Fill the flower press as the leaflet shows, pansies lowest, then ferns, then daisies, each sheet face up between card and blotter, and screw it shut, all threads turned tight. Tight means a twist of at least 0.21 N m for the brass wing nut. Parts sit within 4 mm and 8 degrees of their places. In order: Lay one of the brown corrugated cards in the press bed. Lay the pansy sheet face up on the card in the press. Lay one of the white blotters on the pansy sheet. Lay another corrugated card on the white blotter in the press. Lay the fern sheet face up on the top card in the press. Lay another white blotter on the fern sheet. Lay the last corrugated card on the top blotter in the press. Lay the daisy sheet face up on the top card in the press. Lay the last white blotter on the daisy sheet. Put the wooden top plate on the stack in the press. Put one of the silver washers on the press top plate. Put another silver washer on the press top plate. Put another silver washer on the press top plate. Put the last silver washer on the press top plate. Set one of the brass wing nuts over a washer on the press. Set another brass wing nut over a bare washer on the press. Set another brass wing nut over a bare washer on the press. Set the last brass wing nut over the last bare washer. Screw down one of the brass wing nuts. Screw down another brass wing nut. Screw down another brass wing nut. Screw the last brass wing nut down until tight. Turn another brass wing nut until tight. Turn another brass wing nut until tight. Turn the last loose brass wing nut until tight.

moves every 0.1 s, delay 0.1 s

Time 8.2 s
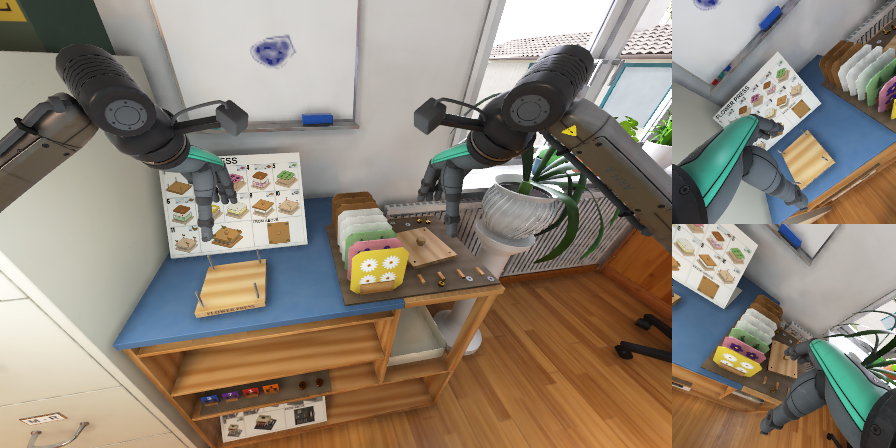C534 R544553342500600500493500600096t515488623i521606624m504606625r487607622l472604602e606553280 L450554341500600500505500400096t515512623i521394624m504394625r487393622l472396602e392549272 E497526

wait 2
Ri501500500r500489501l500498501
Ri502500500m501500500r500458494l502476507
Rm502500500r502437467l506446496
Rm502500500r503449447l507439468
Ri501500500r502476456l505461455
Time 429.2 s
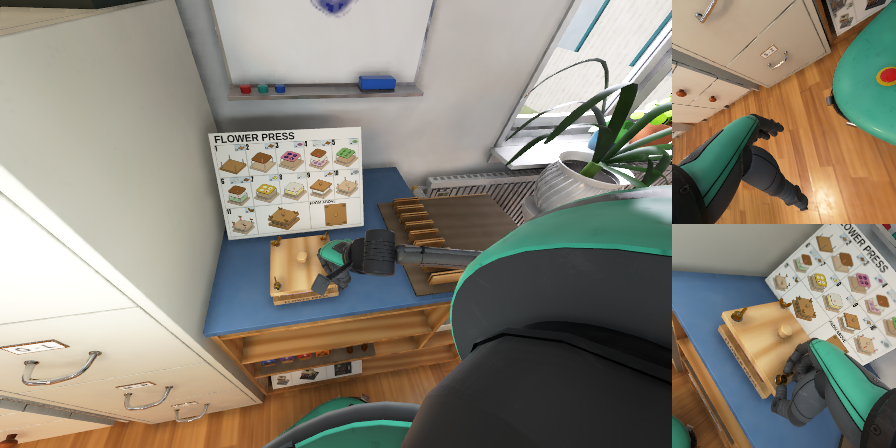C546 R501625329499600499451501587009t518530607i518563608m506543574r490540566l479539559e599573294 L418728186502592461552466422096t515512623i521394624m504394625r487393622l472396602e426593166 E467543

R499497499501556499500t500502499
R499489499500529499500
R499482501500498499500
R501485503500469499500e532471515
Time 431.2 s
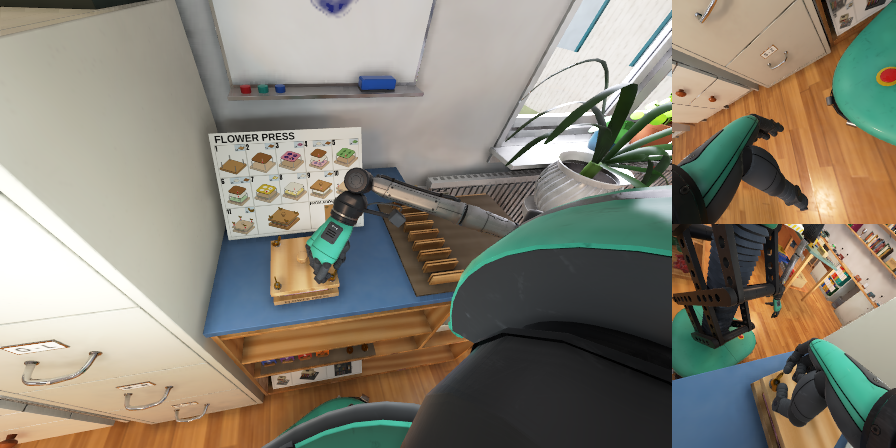C546 R500620328499600500447500415007t517531606i518563608m506543574r490540566l479539559e584572312 L418728186502592461552466422096t515512623i521394624m504394625r487393622l472396602e426593166 E467543

R500504500500454499500e463509513
R500513500500484499500e484510501
R501517500500515498500
R502510500501540499500
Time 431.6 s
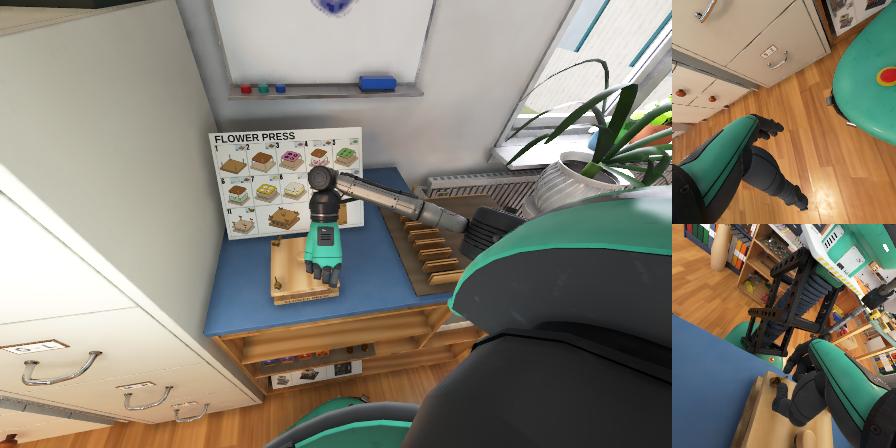C546 R500622328499600500503500400007t517531606i518563608m506543574r490540566l479539559e571575317 L418728186502592461552466422096t515512623i521394624m504394625r487393622l472396602e427593166 E467543

R502504500501554500500
R501500501501559500500
R501500500500560500500
R501500500501560500500
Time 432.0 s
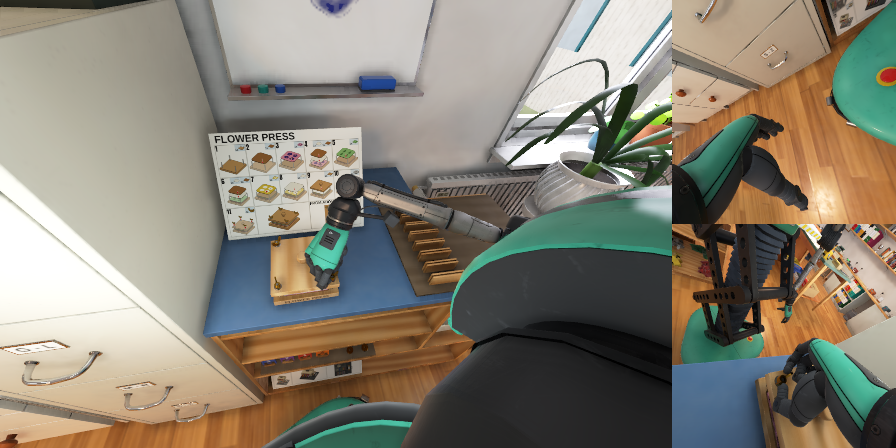C546 R500625329500600500441500419007t516531606i518563608m506543574r490540566l479539559e584573310 L418728186502592461552466422096t515512623i521394624m504394625r487393622l472396602e426593166 E467543

R501500500501559500500
R501500499501556501500t502499501
R500500498501553501500e523486480
R499500497501552501500e513523464
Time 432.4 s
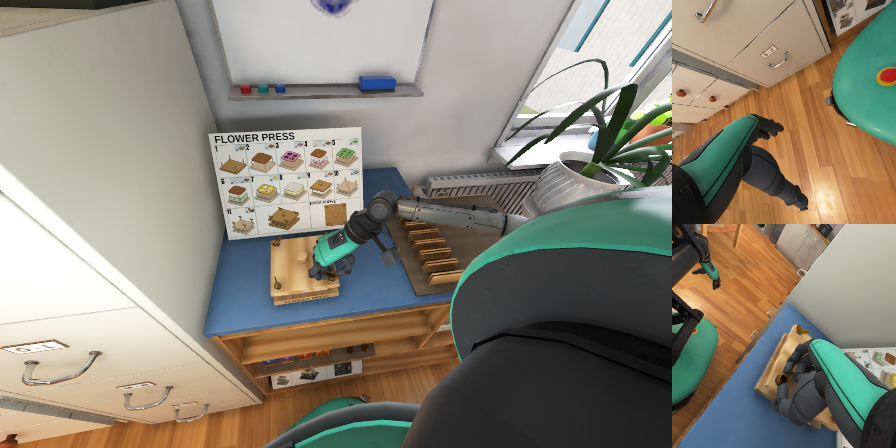C546 R501625329501600500401501488007t517531606i518563608m506543574r490540566l479539559e600561303 L418728186502592462552466422096t515512623i521394624m504394625r487393622l472396602e426593166 E467543

R500500498501554501500t502500500e502548453
R501499499502557500500
R501498500502559500500
R500498500502561500500
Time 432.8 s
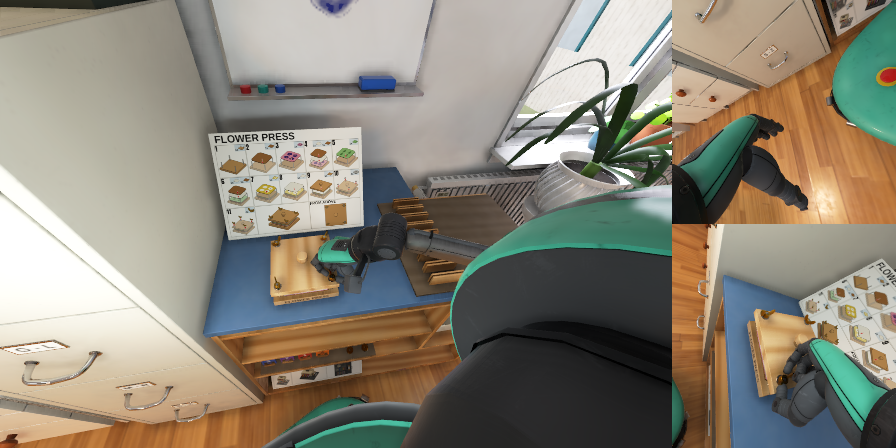C546 R501625328500600499419501558008t517530607i518563608m506543574r490540566l479539559e602575287 L418728186502592462552466422096t515512623i521394624m504394625r487393622l472396602e426593166 E467543

R500498500501561499500
R500498499501561499500
R500497499501557499500t501501499
R499490499
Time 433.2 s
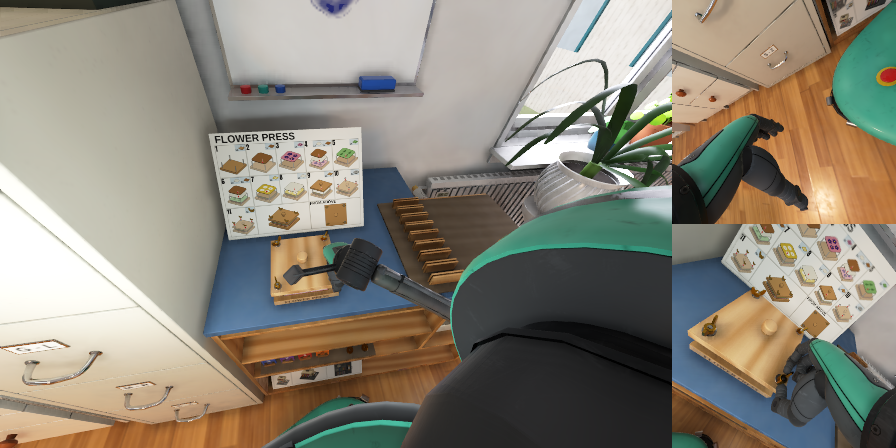C546 R502625329499600499489501599008t518530607i518563608m506543574r490540566l479539559e583597273 L418728186502592462552466422096t515512623i521394624m504394625r487393622l472396602e426593166 E467543

R499482500501501499500
R500484502501471499500
R501493502500452500500t500502499e552470516
R501499501499443500500t499500500e561457520
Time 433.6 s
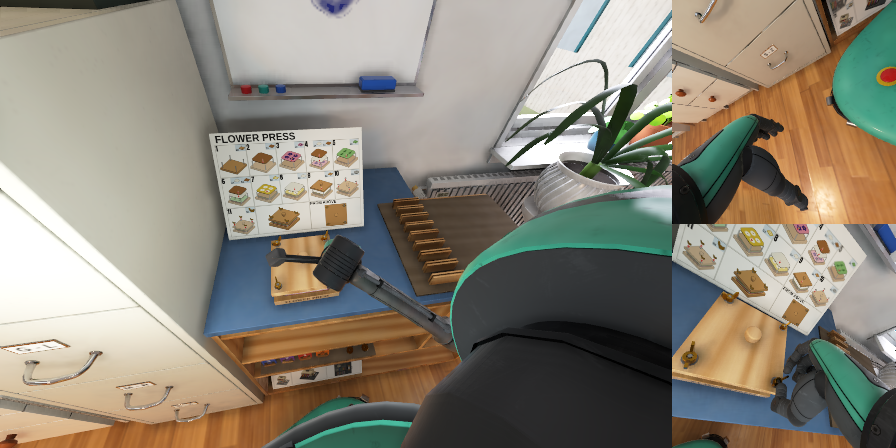C546 R501620329500600500500500600008t519531606i518563608m506543574r490540566l479539559e577600273 L418728186502592462552466422096t515512623i521394624m504394625r487393622l472396602e427593166 E467543

R500499500499440501500
R498499500499440501500
R498499500499440501500
R498499500499441501500e518448542
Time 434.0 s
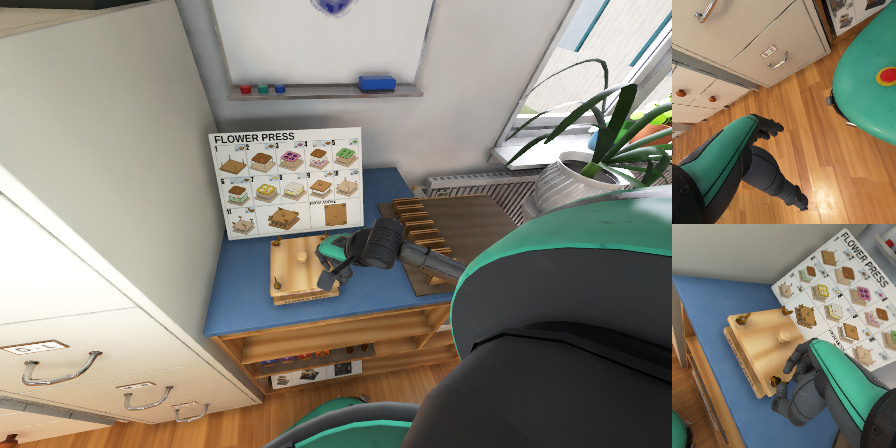C546 R501620328501600500427501569007t518531606i518563608m506543574r490540566l479539559e598581283 L418728186502592462552466422096t515512623i521394624m504394625r487393622l472396602e426593166 E467543

R498498502499442502500
R499499502498443502500
R499498502498442501500
R499498500498441501500
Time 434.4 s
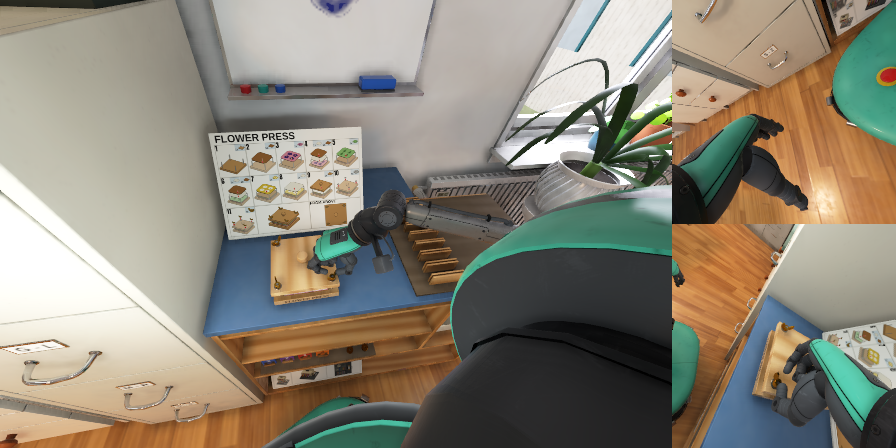C546 R501620328501600501400501495007t518531606i518563608m506543574r490540566l479539559e601566299 L418728186502592461552466422096t515512623i521394624m504394625r487393622l472396602e426593166 E467543

R498498499498440501500
R499499499498439501500
R499499499499439500500
R499499499499439500500e453504527
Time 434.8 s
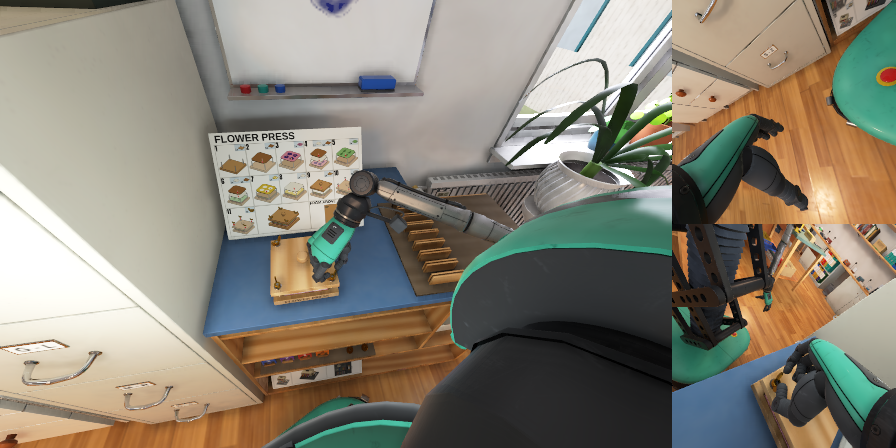C546 R501620328500600500437500423007t518531606i518563608m506543574r490540566l479539559e585574308 L418728186502592461552466422096t515512623i521394624m504394625r487393622l472396602e426593166 E467543

R499498499499441500500e459488530
R500498500499459499500e474483524
R500499501500481499500
R501500500
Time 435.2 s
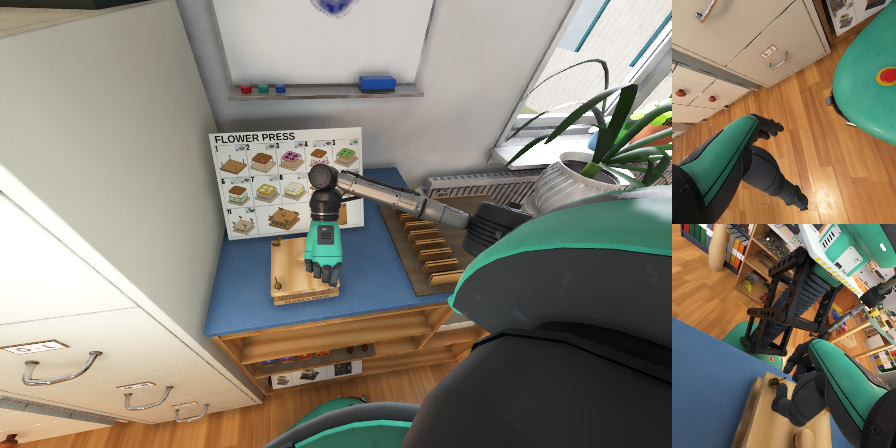C546 R500620328499600500507500400007t518531606i518563608m506543574r490540566l479539559e571572319 L418728186502592461552466422096t515512623i521394624m504394625r487393622l472396602e427593166 E467543

hold
R500500500500501500500
R500508500500507500500e505496500
R500516501500515500500e511494499
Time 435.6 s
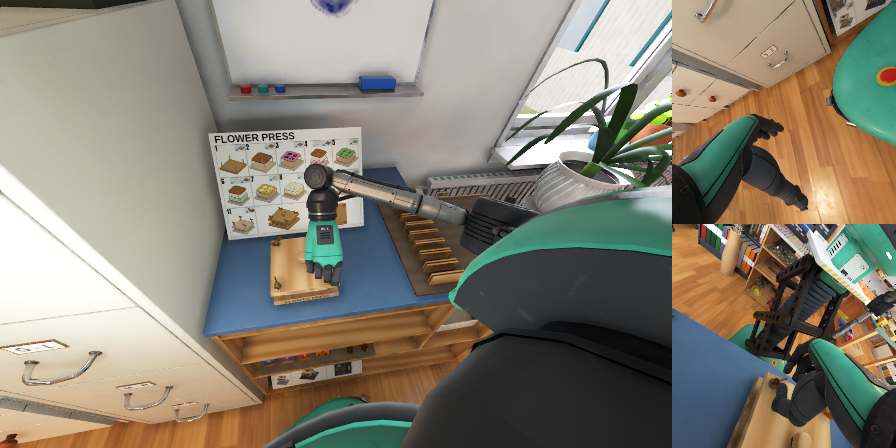C546 R500620328499600500511500401007t518531606i518563608m506543574r490540566l479539559e570571320 L418728186502592461552466422096t515512623i521394624m504394625r487393622l472396602e426593166 E467543

R501515501500531500500e523493493
R501508501500547500500e536495485
R501501501501557500500
R501500501501560500500
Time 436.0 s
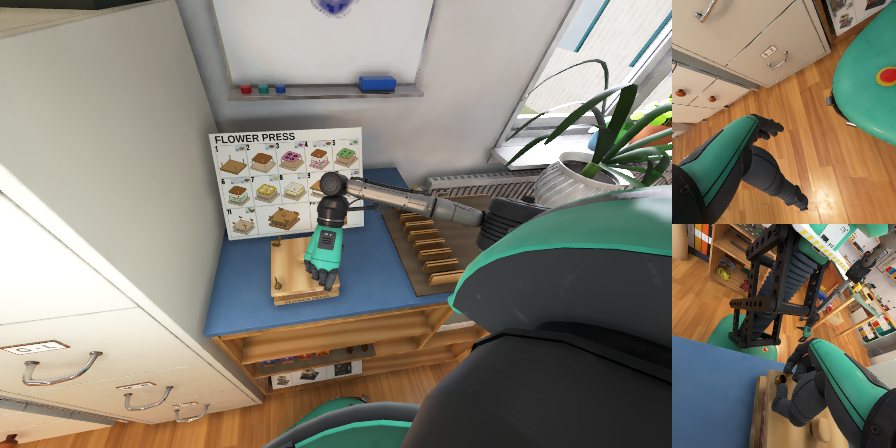C546 R501625329500600500471500404008t518531606i518563608m506543574r490540566l479539559e578569317 L418728186502592462552466422096t515512623i521394624m504394625r487393622l472396602e427593166 E467543

R501499501501560501500
R501499500501559501500
R501499500501553501500
R501499500501546501500
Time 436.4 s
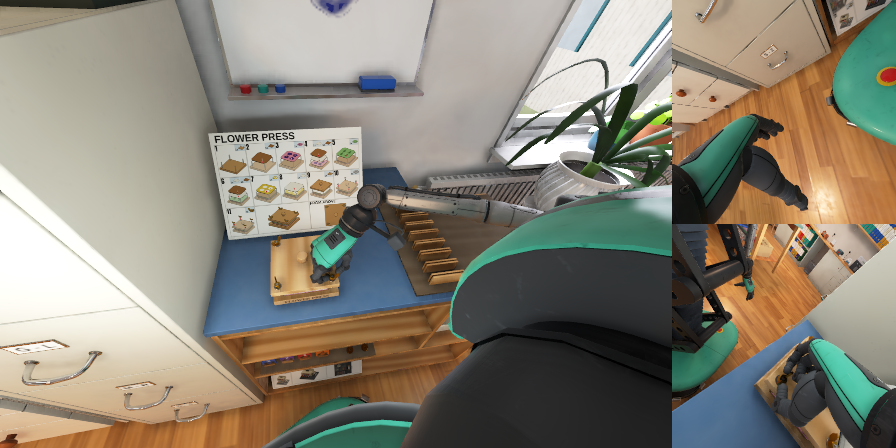C546 R501625329501600500410501457008t517531606i518563608m506543574r490540566l479539559e596559309 L418728186502592461552466422096t515512623i521394624m504394625r487393622l472396602e426593166 E467543

R500499500501540501500
R500499500501539501500
R500499499501539501500e506499492
R499499499501539501500t501501500e505517487
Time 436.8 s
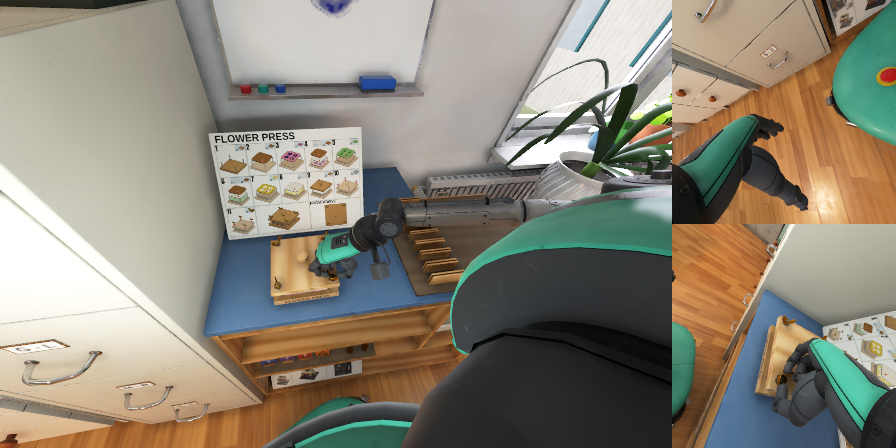C546 R501625329501600500401501516008t517531606i518563608m506543574r490540566l479539559e602549306 L418728186502592462552466422096t515512623i521394624m504394625r487393622l472396602e426593166 E467543

R500500499500545500500e501541479
R500499500501553500500
R501499500501559500500
R501498500501561500500
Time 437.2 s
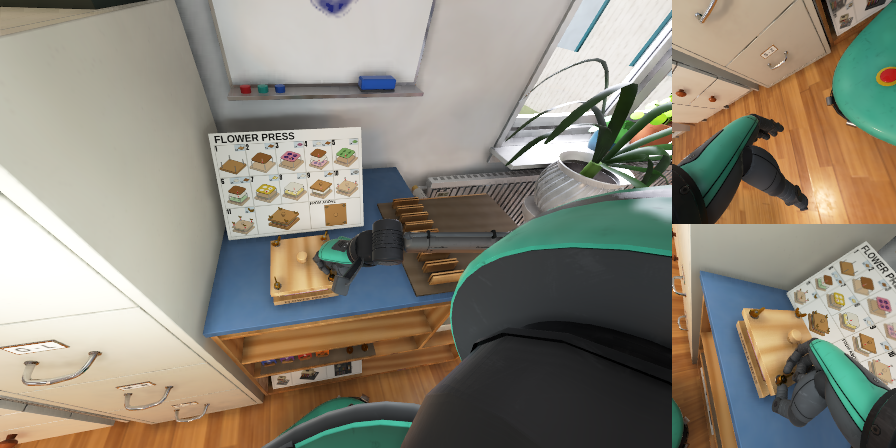C546 R501625329500600499429501571008t517531607i518563608m506543574r490540566l479539559e602562299 L418728186502592461552466422096t515512623i521394624m504394625r487393622l472396602e426593166 E467543

R501499499501561499500
R500499499501560499500
R499493498500538499500
R498484498500507499500
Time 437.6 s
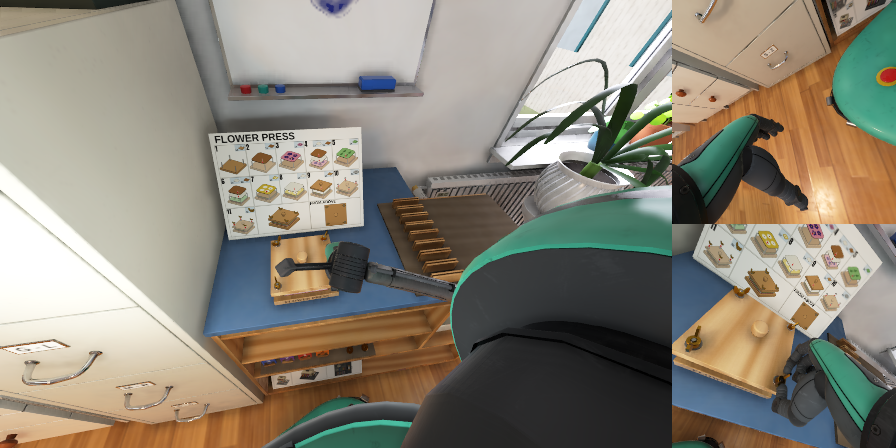C546 R502624329498600500505500600008t517530607i518563608m506543574r490540566l479539559e585591288 L418728186502592462552466422096t515512623i521394624m504394625r487393622l472396602e426593166 E467543

R500484501500476498500t502502499
R500492502499454499500e546456517
R500499501499443499500t499500500e556436521
R499500499499440500500t499499500
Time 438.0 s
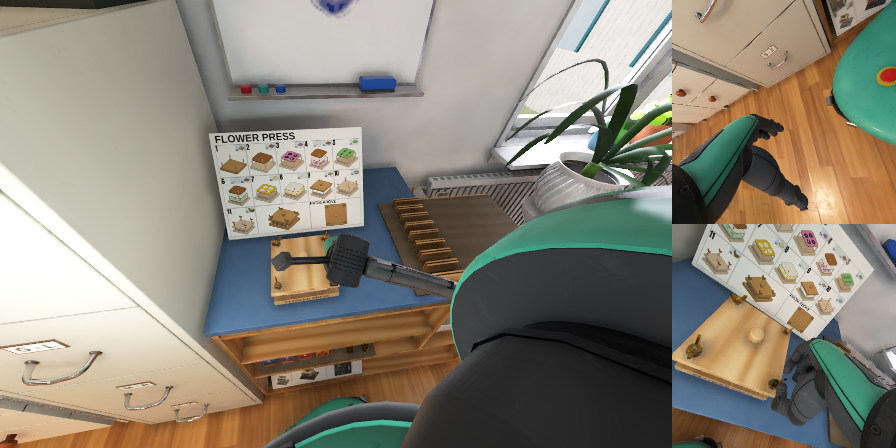C546 R502620329500600501486499599007t519532606i518563608m506543574r490540566l479539559e590586290 L418728186502592462552466422096t515512623i521394624m504394625r487393622l472396602e426593166 E467543

R499500499499442500500
R498499499498444500500
R499499500498449501500
R499499502499454501500
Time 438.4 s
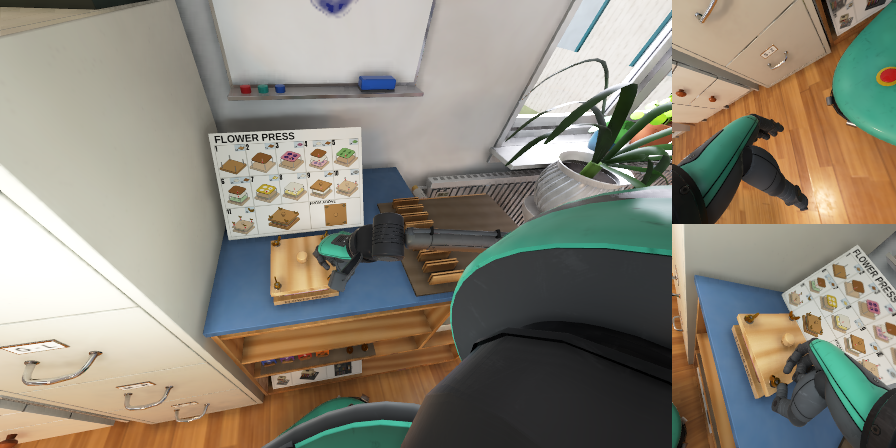C546 R501620328501600500418501558007t518531606i518563608m506543574r490540566l479539559e604557300 L418728186502592462552466422096t515512623i521394624m504394625r487393622l472396602e426593166 E467543

R500499502499458501500
R500499501499457501500
R499499500498454501500
R498499499498450501500
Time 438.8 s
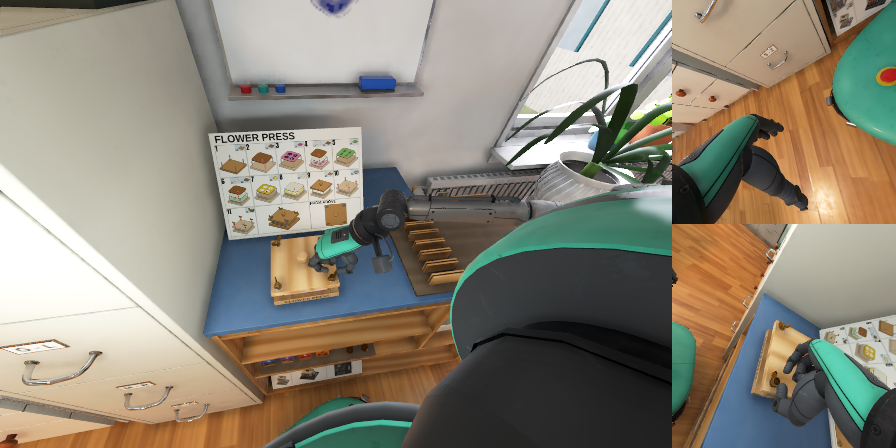C546 R501620329501600501400501500007t518531606i518563608m506543574r490540566l479539559e602552305 L418728186502592461552466422096t515512623i521394624m504394625r487393622l472396602e426593166 E467543

R498499499498445501500
R498499498498442500500
R498499498498440500500
R498499498499439500500e450517524
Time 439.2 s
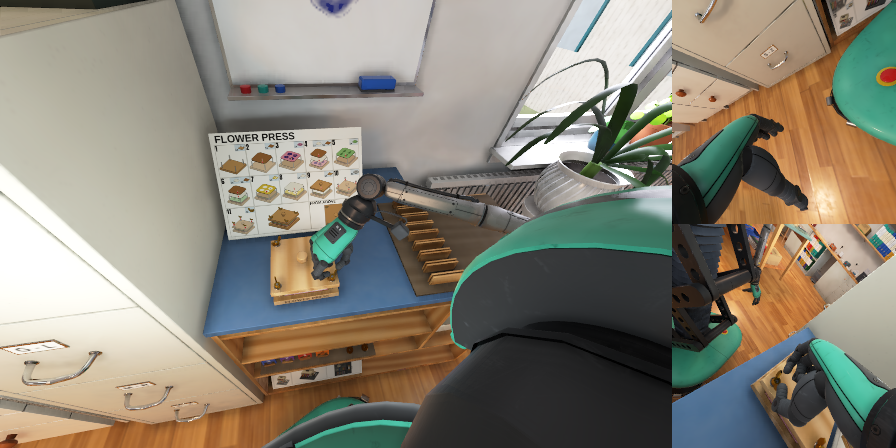C546 R501620329500600501426500433008t518531606i518563608m506543574r490540566l479539559e590568309 L418728186502592461552466422096t515512623i521394624m504394625r487393622l472396602e426593166 E467543

R499499499499439500500
R500500499499447499500e456510516
R500509499499474499500
R500516499500505499500
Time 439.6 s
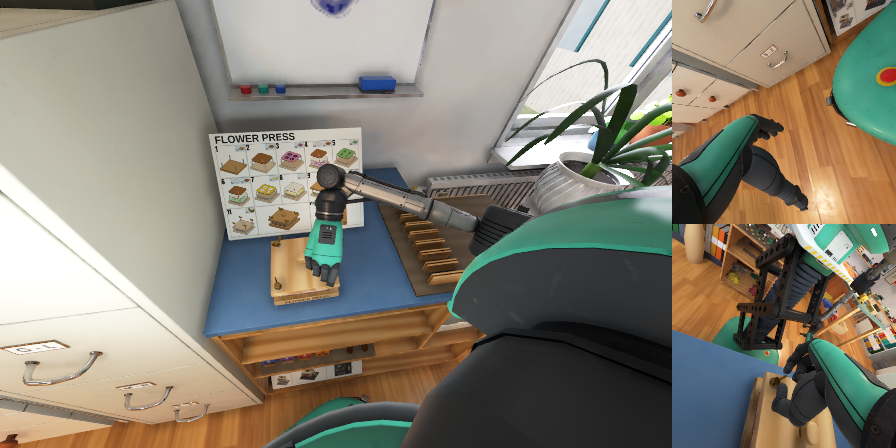C546 R501620329499600500497500400007t518531606i518563608m506543574r490540566l479539559e572574317 L418728186502592462552466422096t515512623i521394624m504394625r487393622l472396602e427593166 E467543

R501513500500533499500
R501505500500550500500
R501500501500558500500
R501500500501560500500
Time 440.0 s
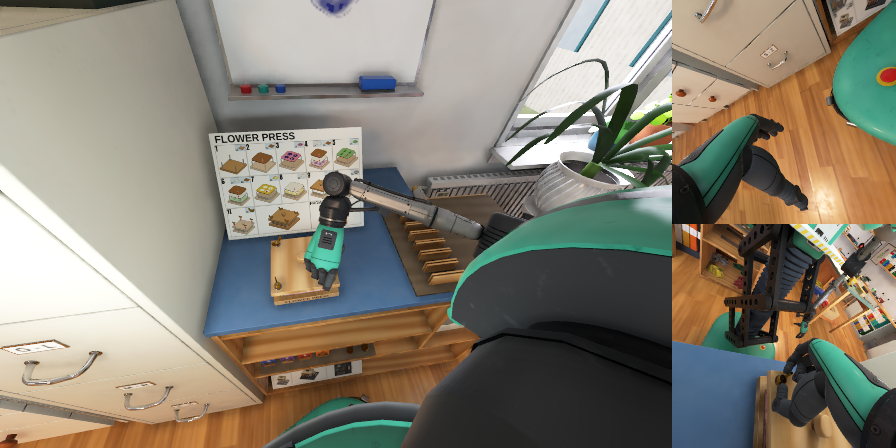C546 R501625329500600500465500406008t517531606i518563608m506543574r490540566l479539559e578575313 L418728186502592461552466422096t515512623i521394624m504394625r487393622l472396602e426593166 E467543

R501500500501560500500
R501500500501559501500
R501499500501556501500
R500499499501552501500e525476485
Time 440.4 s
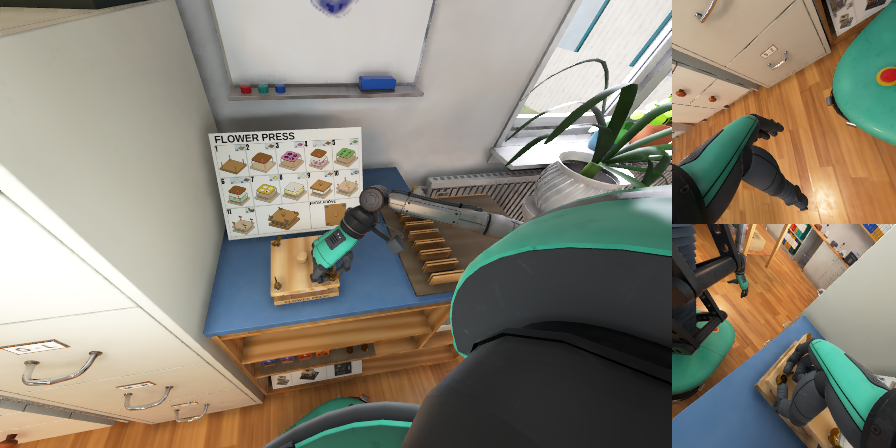C546 R501625329501600500407501463008t517531606i518563608m506543574r490540566l479539559e596565305 L418728186502592462552466422096t515512623i521394624m504394625r487393622l472396602e426593166 E467543

R498499498501550501500e515508473
R499500498501551501500t501501500e506538459
R501500499501555500500
R502500500501559500500t502501500
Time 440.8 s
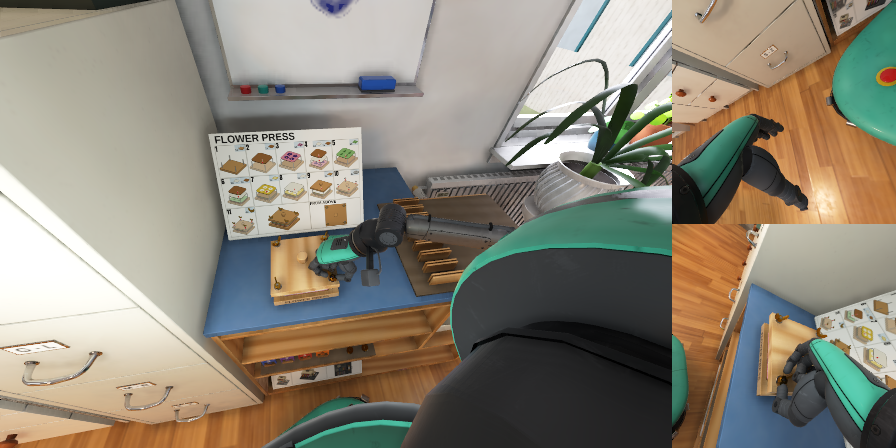C546 R501625328500600499406500534008t517530607i518563608m506543574r490540566l479539559e603566294 L418728186502592461552466422096t515512623i521394624m504394625r487393622l472396602e426593166 E467543

R501498500502561500500
R500498500502561499500
R500498500501560499500t501501500
R500499499501560499500
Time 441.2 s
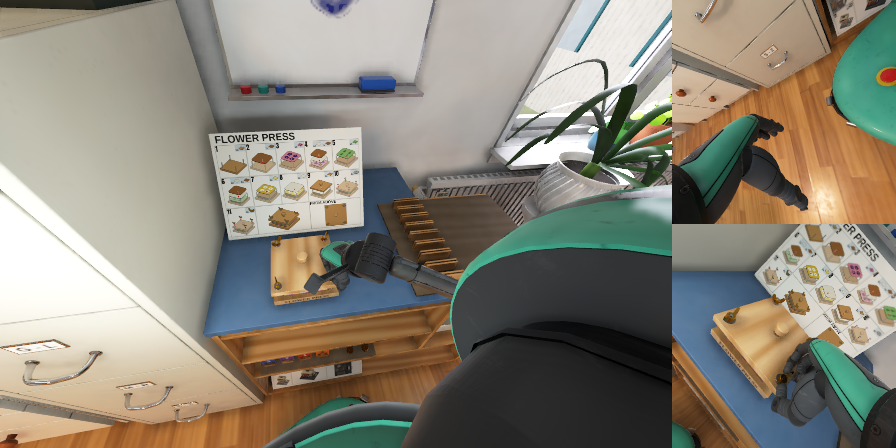C546 R502625329499600500461500592008t518530607i518563608m506543574r490540566l479539559e592590277 L418728186502592462552466422096t515512623i521394624m504394625r487393622l472396602e426593166 E467543

R499494499501543499500
R498485499500513498500t500502499
R500483500500482499500
R500490501499458499500
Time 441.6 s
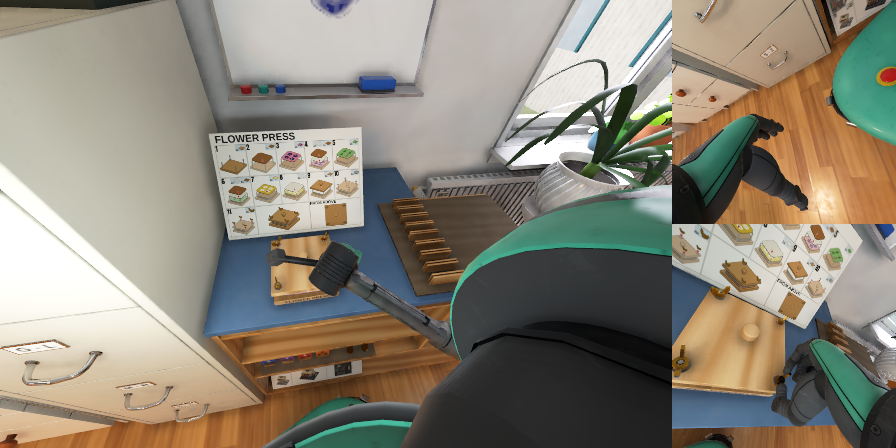C546 R502623329499600500516500599008t518531607i518563608m506543574r490540566l479539559e574602272 L418728186502592462552466422096t515512623i521394624m504394625r487393622l472396602e427593166 E467543

R500498501499445499500t499500500
R499499501499440500500e558451524
R499499500499440501500
R499499499499439501500t500499500
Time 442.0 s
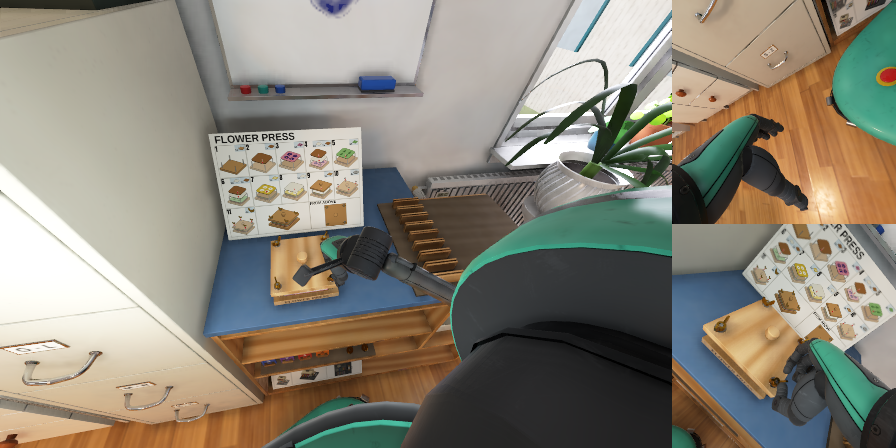C546 R501620329501600500451500587007t518532606i518563608m506543574r490540566l479539559e592589278 L418728186502592461552466422096t515512623i521394624m504394625r487393622l472396602e426593166 E467543

R498500500499440501500e524444542
R498498501499442501500
R499498502498443501500
R500498502498442501500
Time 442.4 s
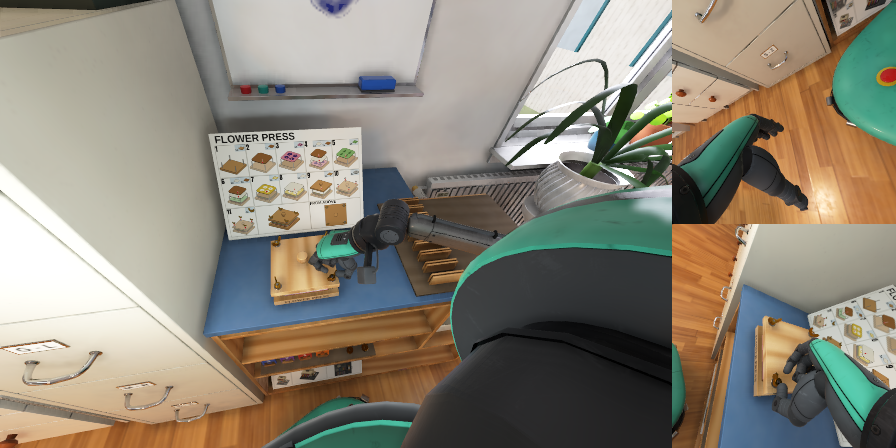C546 R501620328501600501403501522007t517531606i518563608m506543574r490540566l479539559e603567294 L418728186502592461552466422096t515512623i521394624m504394625r487393622l472396602e426593166 E467543

R499499501498441502500
R498498499498440502500
R498498499498439501500
R498499499498439500500
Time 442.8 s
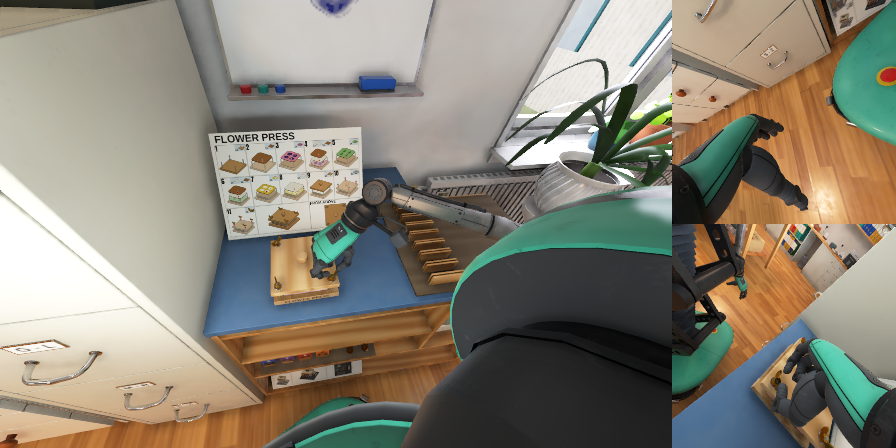C546 R501620329500600501416500445007t517531606i518563608m506543574r490540566l479539559e592571305 L418728186502592461552466422096t515512623i521394624m504394625r487393622l472396602e426593166 E467543

R498499499499439500500
R498498499499439500500e456494530
R500498499499450499500e468483528
R501498501500472499500
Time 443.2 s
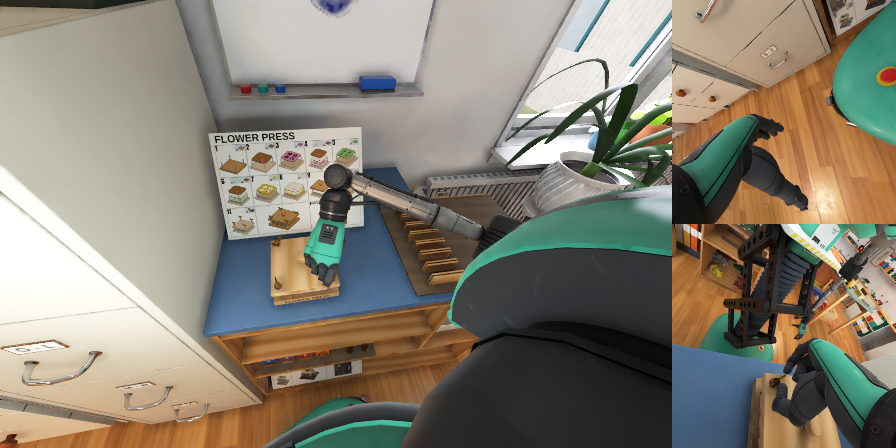C546 R500620328499600500486500401007t517531606i518563608m506543574r490540566l479539559e574575315 L418728186502592461552466422096t515512623i521394624m504394625r487393622l472396602e426593166 E467543

hold
hold
hold
hold
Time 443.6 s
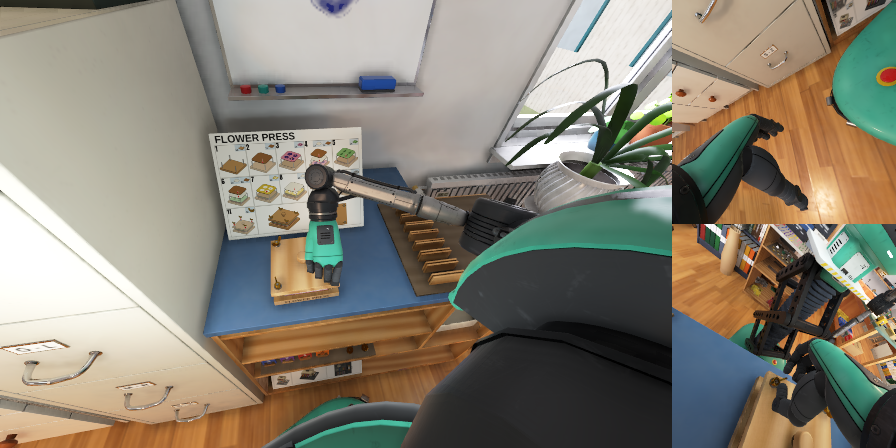C546 R501620329499600500510501401007t517531606i518563608m506543574r490540566l479539559e570572320 L418728186502592461552466422096t515512623i521394624m504394625r487393622l472396602e426593166 E467543

R499510499500508500500e505494501
R499518499500518500500e513493499
R501515500500535500500
R501507500500550500500
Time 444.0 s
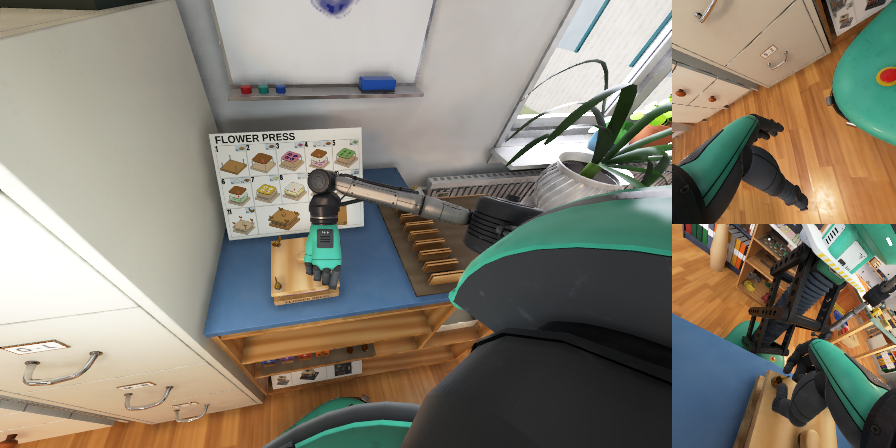C546 R500624329500600500499500400007t517531606i518563608m506543574r490540566l479539559e572570320 L418728186502592462552466422096t515512623i521394624m504394625r487393622l472396602e427593166 E467543

R501500501501558500500
R501499501501560501500
R501499500501560501500
R501500500501559501500
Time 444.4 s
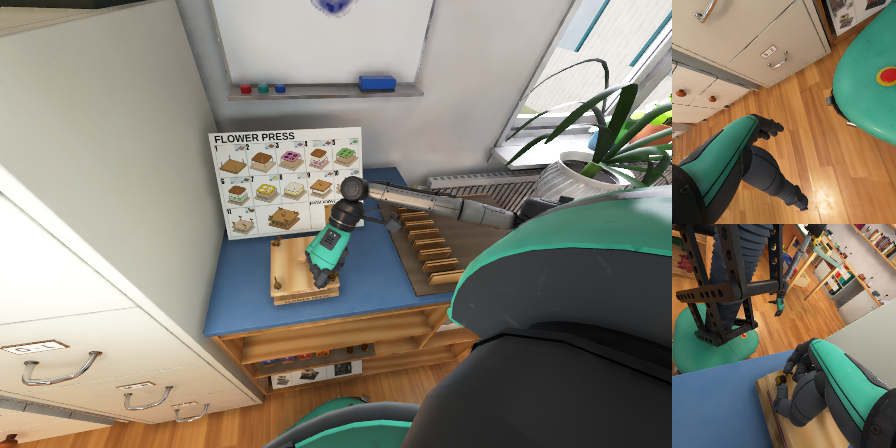C546 R500625329501600500431501427008t517531606i518563608m506543574r490540566l479539559e588565313 L418728186502592461552466422096t515512623i521394624m504394625r487393622l472396602e426593166 E467543

R501500500501552501500
R501499499501544501500t502500500
R501499499501539501500
R500499498501539501500e509491492
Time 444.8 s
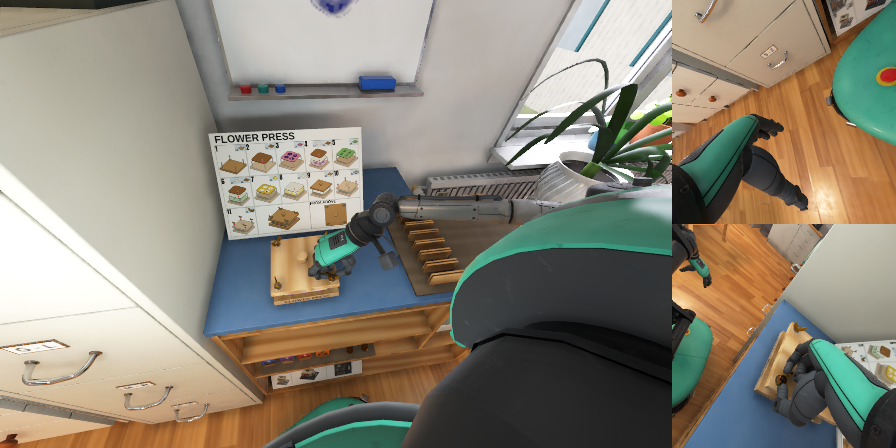C546 R501625329501600500400501492008t517531606i518563608m506543574r490540566l479539559e600552307 L418728186502592462552466422096t515512623i521394624m504394625r487393622l472396602e426593166 E467543

R500500498500539501500e507504490
R499500498500540501500e505522485
R499499499501547501500t502501500e500544477
R500499499502555500500
